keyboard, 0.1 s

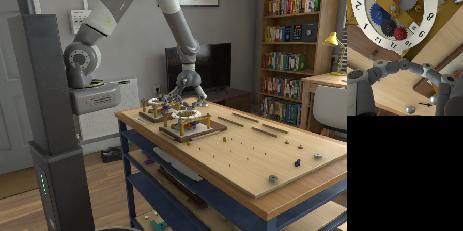R 61 353 1271, 0 100 0, -91 -1 42, 17, tips 0 -23 158, 30 125 157, 0 17 160, -30 124 157. Base. Camera 461, -1 30 95, 100 5 0

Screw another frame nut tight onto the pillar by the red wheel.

> r1 e13 x15 thumb 0 1 0 index 0 -2 1 middle 0 -1 1 ring 0 -1 0
